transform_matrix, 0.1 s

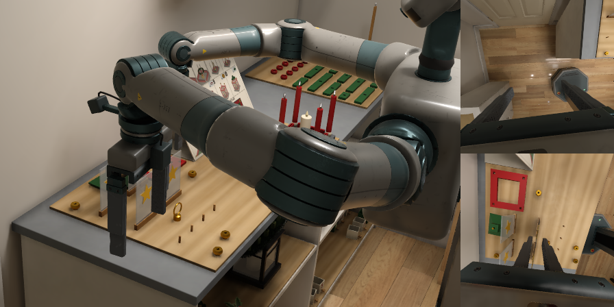R 677 -174 190, 0 0 -100, -100 9 0, 26. L 426 478 391, 0 0 -100, 0 -100 0, 128. Base. Camera -44 1377 1068, 30 -83 -47, -92 -38 8
right matrix: -0.087 -0.996 -0.003 0.677 -0.996 0.087 -0.002 -0.174 0.002 0.002 -1.000 0.190; gripper: 0.026
left matrix: 1.000 0.001 -0.002 0.426 0.001 -1.000 -0.002 0.478 -0.002 0.002 -1.000 0.391; gripper: 0.128
base: 0.000 0.000 0.000

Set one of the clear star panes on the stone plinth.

right matrix: -0.096 -0.995 0.000 0.676 -0.995 0.096 0.004 -0.180 -0.004 0.000 -1.000 0.164
left matrix: 1.000 0.001 -0.001 0.427 0.001 -1.000 -0.001 0.478 -0.001 0.001 -1.000 0.391
